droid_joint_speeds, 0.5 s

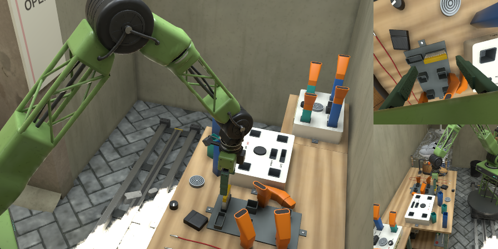R joints 4 38 107 0 36 42, 823 -56 111, 0 0 -100, 72 69 0, 92. Torso joints 563. Base. Camera 239 -874 1049, 38 72 -58, 89 -46 1

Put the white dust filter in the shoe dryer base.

[0.00, 0.04, 0.02, 0.00, -0.06, 0.00, 0.12, 0.000, 0.000, 0.000, 0.000]
